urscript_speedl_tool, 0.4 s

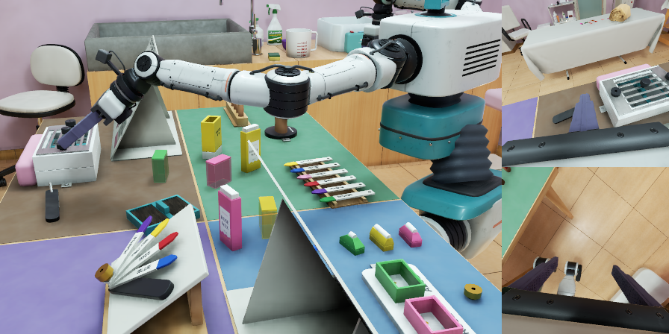R 427 398 1706, 0 100 0, 76 0 65, 128. L -414 389 1053, -79 61 -5, -6 0 100, 0. Base. Camera 1342, 0 40 92, 100 1 0

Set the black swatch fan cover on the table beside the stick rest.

speedl(in_tool([0.000, 0.000, 0.000, 0.00, 0.00, 0.00]), a=5) # right
rq_move(0) # right
speedl(in_tool([-0.017, -0.003, 0.039, 0.00, 0.00, 0.00]), a=5) # left
rq_move(183) # left
set_base([0.000, 0.000, 0.000])
